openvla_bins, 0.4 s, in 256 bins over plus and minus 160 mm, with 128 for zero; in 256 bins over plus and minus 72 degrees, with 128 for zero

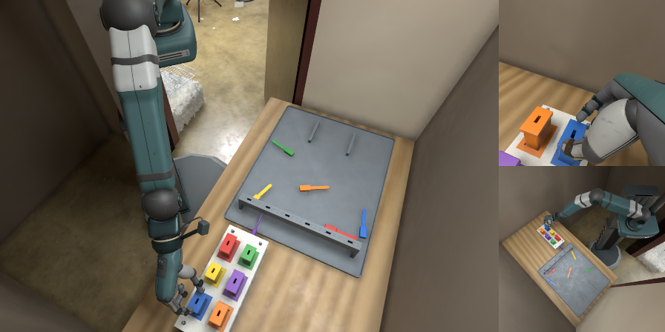R -123 298 655, 47 68 56, -44 73 -52, 17, tips 15 24 124, 15 69 125, 6 43 74. Base. Camera 828, 0 -58 -81

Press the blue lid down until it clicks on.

128 131 132 128 128 128 0 129 138 126 129 118 125 128 128 127 128 128 128
